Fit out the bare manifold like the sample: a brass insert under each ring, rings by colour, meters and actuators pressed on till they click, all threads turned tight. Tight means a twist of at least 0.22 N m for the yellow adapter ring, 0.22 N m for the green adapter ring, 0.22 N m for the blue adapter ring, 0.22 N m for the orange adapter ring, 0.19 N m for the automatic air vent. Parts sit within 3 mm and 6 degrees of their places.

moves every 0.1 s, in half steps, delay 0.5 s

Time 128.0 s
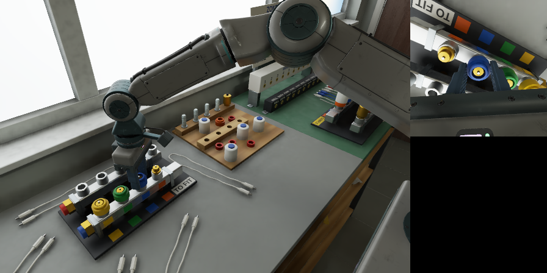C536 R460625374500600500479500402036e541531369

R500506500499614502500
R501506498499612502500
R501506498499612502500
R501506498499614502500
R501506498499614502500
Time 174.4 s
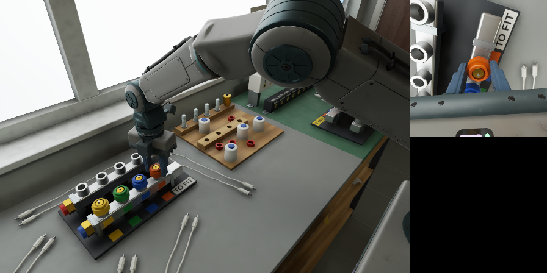C536 R469626385500600500582500443036e529525334

R501502496498580499500
R501502496497562500500
R501502496497558500500
R501502496497544500500
R501502496497522500500
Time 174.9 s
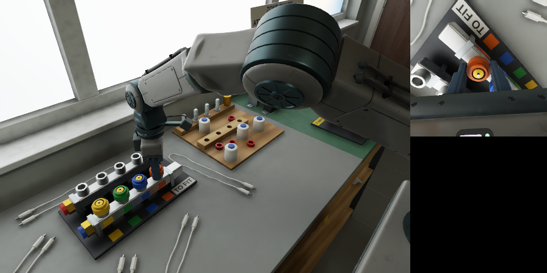C536 R469626385500600501492501400036e526530327

hold
hold
R501502496497502500510
R501502496497502500508
R503498500
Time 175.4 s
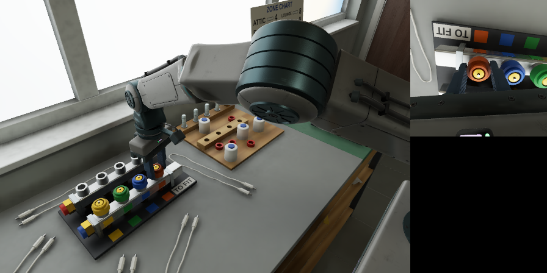C536 R469626385500600501446501416036e525532325

R503480500
R503458505500498500500e507484495
R507440526500486497500
R512434553498468496500
R518444583498446493500
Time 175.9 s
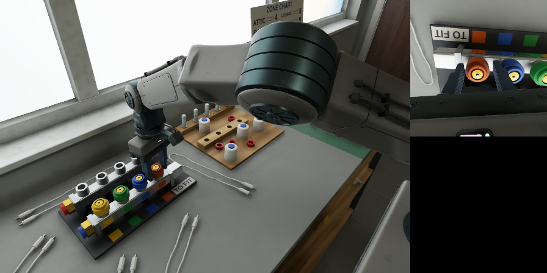C536 R469626384500600500443500418044e525532324

R521460599496426489486
R520478600497418488500
R521488596499416489500
R521492590501414488500
R519496586504414488500
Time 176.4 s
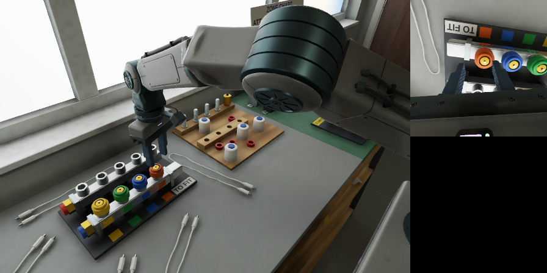C536 R471613392502600499458500409044e527528332

R517502585506416489500
R516504584507416491500
R514506585509416492500
R512510588511416493500
R511516590512414494500
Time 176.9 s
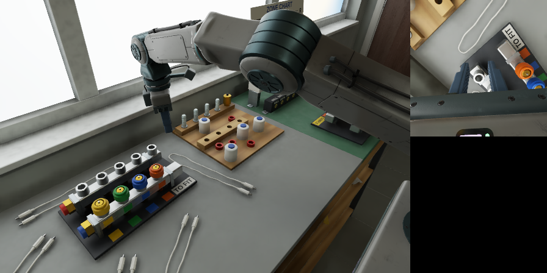C536 R476608415512599503525500403030e529535350

R511522593514414496500e515506527
R509534591514418498500
R509546586513424500500
R507548562510442500500
R502544532507462501500
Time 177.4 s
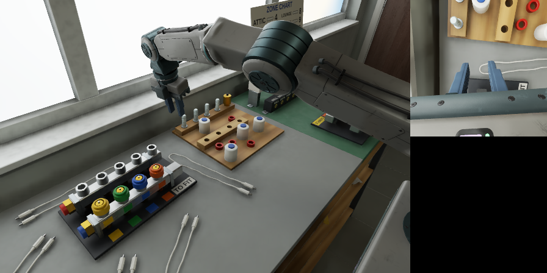C536 R480610440511597522590500456030e534540364

R498526509503482502500
R499510502
R500498500500500500500
hold
R500500500
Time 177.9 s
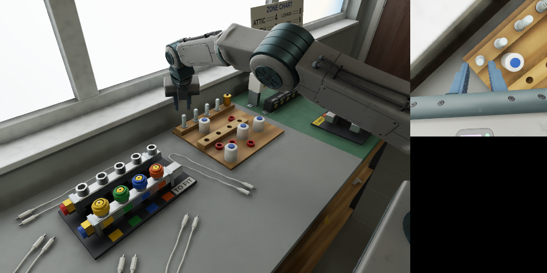C536 R483621461494594534598499519030e538544373

R502504501
R502518501
R502536501
R502548501
R502550501
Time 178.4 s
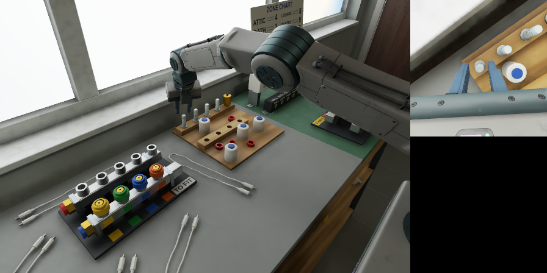C536 R482623461492594534597500524030e538544373

R500540500
R500528500
R500512500
R500504500
hold
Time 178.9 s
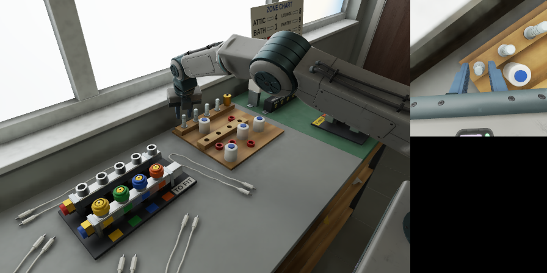C536 R483631462492594534597500524030e538549374

hold
R500500500500500500470
hold
hold
hold
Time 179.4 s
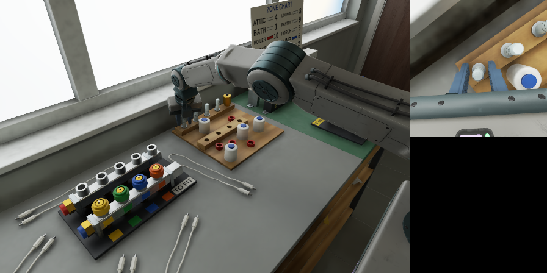C536 R483636462492594534597500524030e537552375

R500496500
R501478498
R498452496
R486422479500494500500
R469404455500488500500
R453408427500482500500
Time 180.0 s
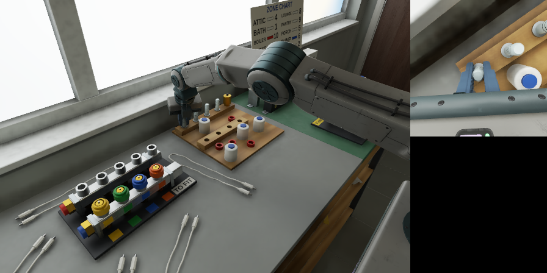C536 R483636462492594534597500524015e537552375

R441426407500478500500
R429442396500472500500
R426454391500470500500
R427464389498468499500
R426472388498466499500
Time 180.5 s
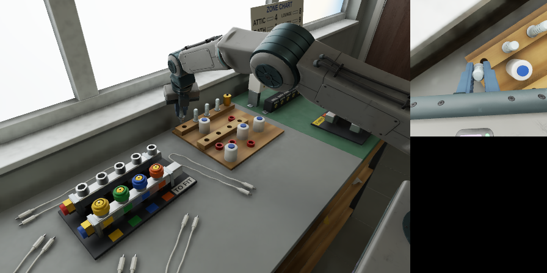C536 R478619455490593534596500530015e537537367

R424478386500466500500
R422484385500466500500e484496446
R422490385500464500500
R424496384499466502500
R425504385499468502500
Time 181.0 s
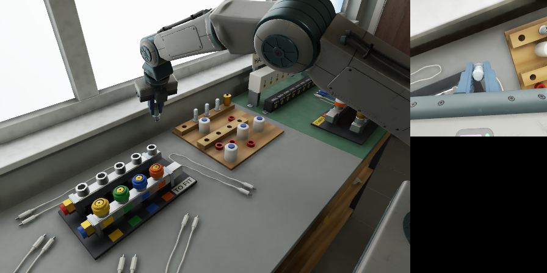C536 R460605427481594530584500554015e534526352

R425512385500470500500
R427528392500474500500
R436538404500478500500
R457544435499484502500
R474542465499490502500
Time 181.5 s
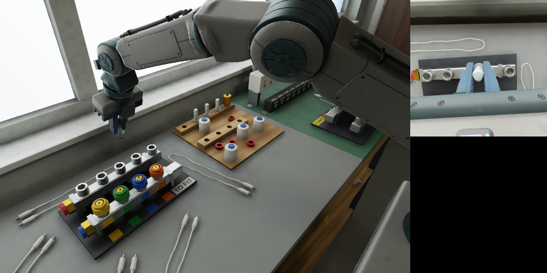C536 R439603396473594522563500578015e529527340

R491526488
hold
hold
hold
R500514503
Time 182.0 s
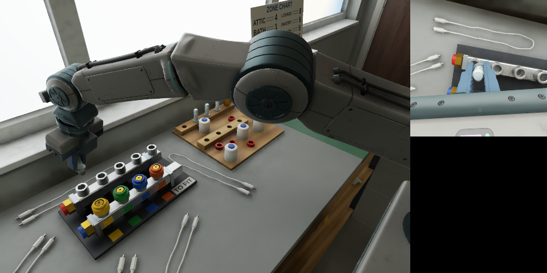C536 R423612372469594516546500589015e523540334

R500528503
R499534502
R499528502
R500516500
hold
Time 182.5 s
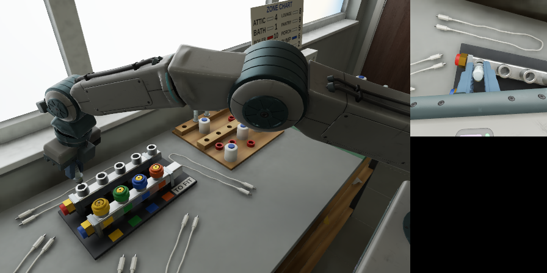C536 R423614371468594516545500589015e523541334

hold
hold
R500512503
R499524502
R498530503
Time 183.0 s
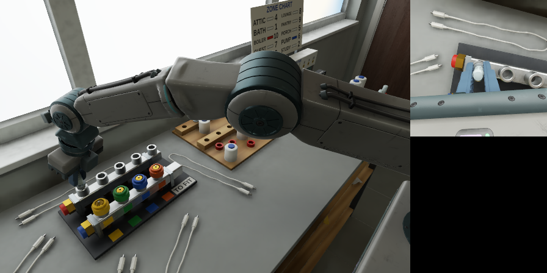C536 R422621371468594516545500589015e522544334

R498532503
R498536503
hold
hold
R499520502
R502506501
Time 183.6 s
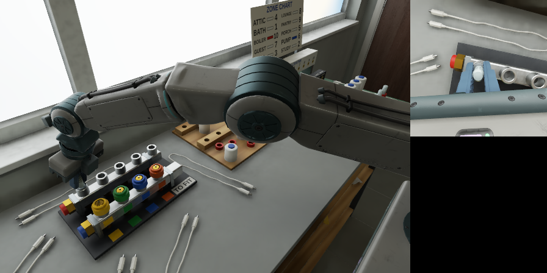C536 R422623371468594516545500589015e521546335

R503500500
R503496500
hold
hold
R502496501500500500512
hold
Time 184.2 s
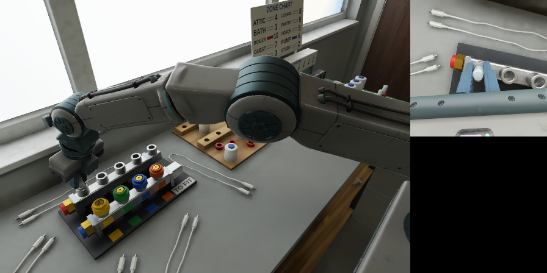C536 R422623371468594516545500589015e522544334

hold
hold
R501488498
R501466498
R503442502
R505422507
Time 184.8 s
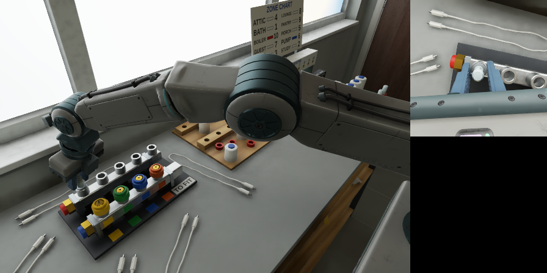C536 R422622371468593516545500589027e522544334

R519418525
R539432554498504499500
R558454584498508499500
R569470600500508497500e532450533
R575482605500510497503e531458535
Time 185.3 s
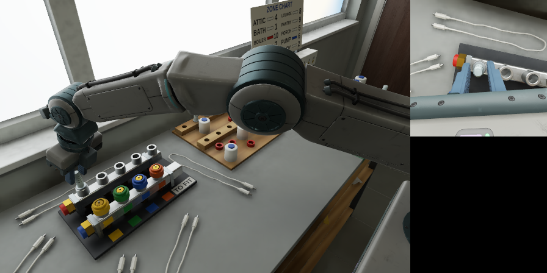C536 R423613372468593516545500589027e523538334

R577490606498512499500
R579498610498512499500
R579502610500512497500
R577506609500514497500
R577510606500514497500
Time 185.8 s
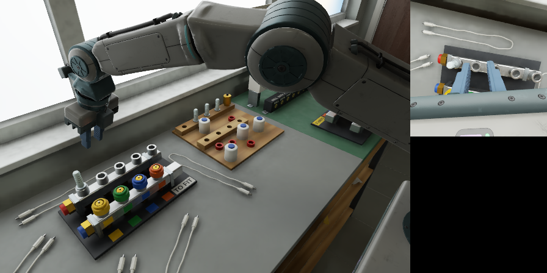C536 R436599390470594517549500587027e531525342

R577514606500514497500
R575518608498514499500
R575522608497514498500
R577526606497514498500
R573530604498512499500
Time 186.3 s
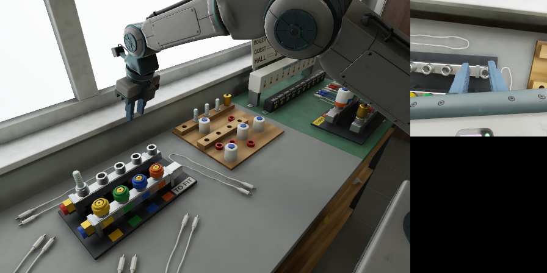C536 R456599420474595519560500580030e539521356

R572538603501512498500
R568548597501512498500
R562558590498510499500
R548562568498506499500
R529556541500504500500
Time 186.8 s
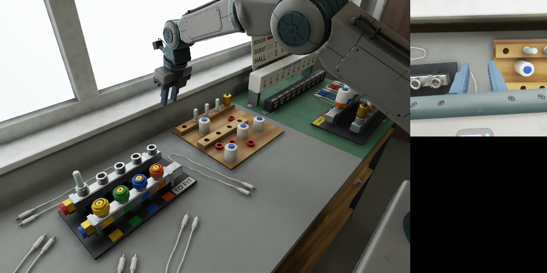C536 R477605448478595520569500572030e546527373

R510536516
R502516504
hold
R501500498500502500500
hold
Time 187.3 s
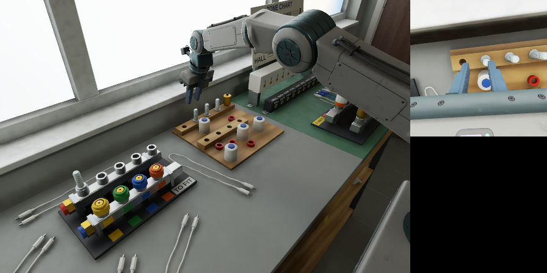C536 R493620470481596521575500566030e551543387

R500498500
R498510499
R498530499
R498546499
R500552500
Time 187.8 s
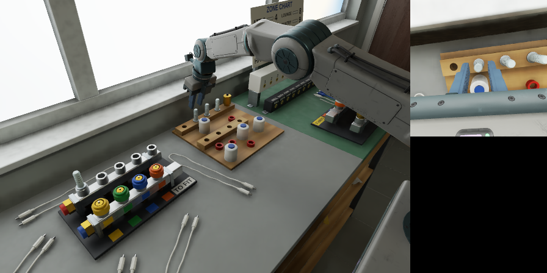C536 R493623471481596522576500565030e551544387

R501548498
R500536500
R500522500
hold
hold
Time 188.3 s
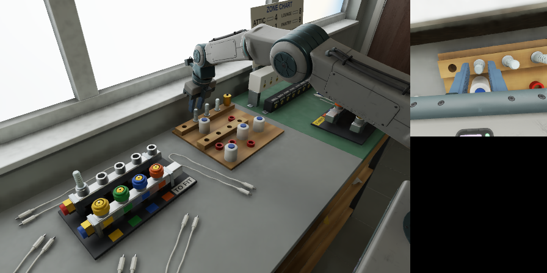C536 R493630471481596522576500565030e551548388

hold
R500500500500500500470
hold
hold
hold
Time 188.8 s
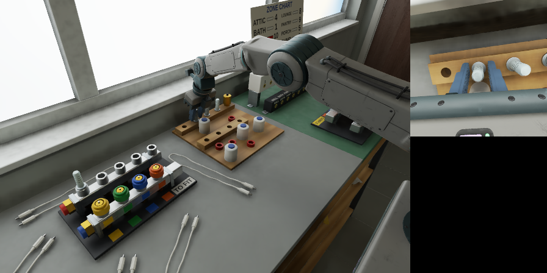C536 R493636471481596522576500565030e550552389

R500488500
R500470500
R496440492500498500500e494464485
R488414480500496500500
R474402459500494500500
R458406437501492498500
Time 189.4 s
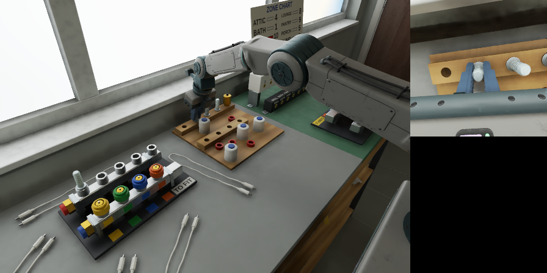C536 R493637471481596522576500565014e550552389

R446418419501490498500
R438432408498488499500
R436444404498486499500
R434454402500486500500
R431462397500484500500
